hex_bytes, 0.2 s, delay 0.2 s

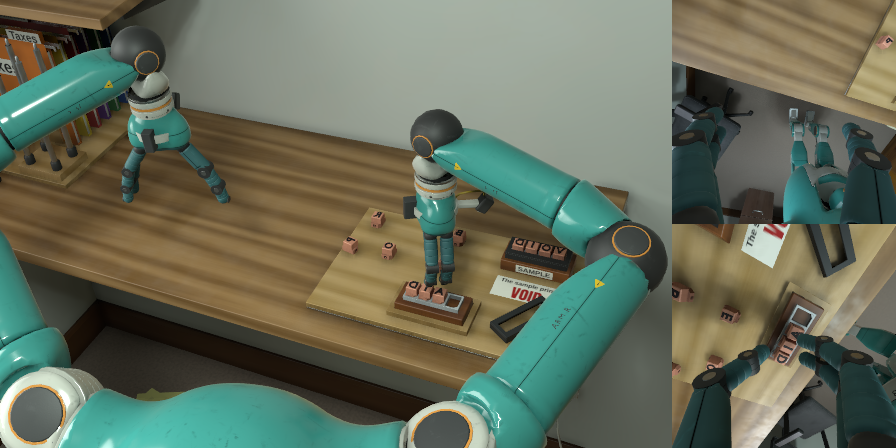R 68 892 959, -4 100 -3, 8 -3 -100, 31, tips 0 -25 146, 12 22 147, -12 24 147. L -313 760 1022, 0 100 0, 98 0 -20, 126, tips 0 75 145, 12 -74 147, -12 -74 147. Camera 1867, -6 64 77, 100 9 0

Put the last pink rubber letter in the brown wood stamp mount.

73D6007F77D982946FBEF800800800800800800800800800801800800800800800000800800800800800800800800800
